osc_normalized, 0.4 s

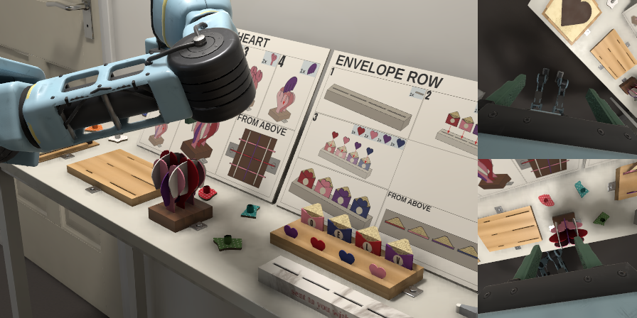R 395 -414 989, -1 1 -100, -49 -87 -1, 60. L 431 25 1129, 0 0 -100, 0 -100 0, 110. Base. Camera -748 -886 1400, 88 28 -38, 30 -95 -1

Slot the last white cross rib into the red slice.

done
